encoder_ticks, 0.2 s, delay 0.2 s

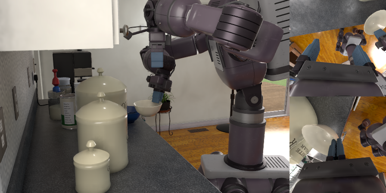R joints 85 33 -77 125 -125 81 -25, 456 64 135, 23 25 -94, -67 -66 -34, 2. L joints 58 93 -22 134 107 -99 60, 453 314 330, 0 0 -100, 0 -100 0, 94. Torso joints 190. Camera 447 1319 429, 5 -98 -21, -100 -5 -1
3019,2428,1170,3470,630,2968,1765,2,2709,3104,1799,3568,3269,920,2733,94,190

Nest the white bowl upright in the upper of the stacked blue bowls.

2983,2609,1193,3499,668,2886,1638,0,2709,3104,1799,3569,3268,920,2734,94,190
